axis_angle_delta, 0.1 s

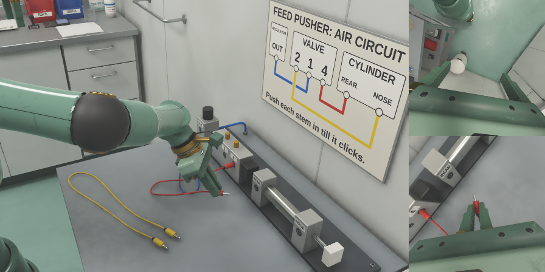R 535 -418 83, 33 -38 -86, -77 -64 -1, 12. L 351 358 365, 0 0 -100, 0 100 0, 110. Base. Camera 62 -979 680, 53 67 -52, 79 -62 0

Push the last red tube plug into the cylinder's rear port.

right position: 0.3 -0.8 0.4; rotation: -0.04 0.03 1.00 5.1; gripper: 0.0
left position: 0.0 0.0 0.0
base: 0.0 0.0 0.0
